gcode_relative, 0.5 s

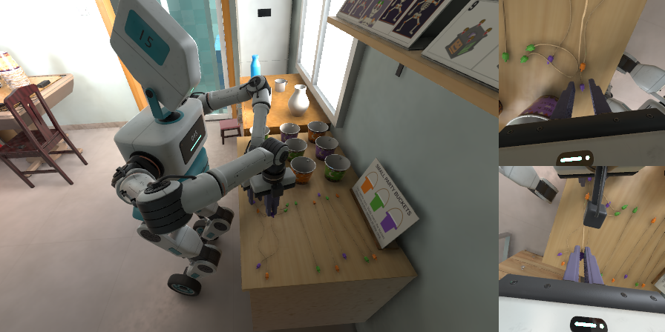R 460 -158 177, 0 0 -100, 86 50 0, 10. L 373 -11 44, -4 4 -100, -76 -65 0, 32. Base. Camera 507 -621 799, -18 72 -67, 98 21 -4

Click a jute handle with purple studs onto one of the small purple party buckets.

T1 G91 G1 X0.0 Y0.0 Z0.0 A0.0 B0.0 C0.0 S0.0
T2 G91 G1 X-4.2 Y5.7 Z-28.1 A-0.2 B-0.2 C-4.9 S22.0
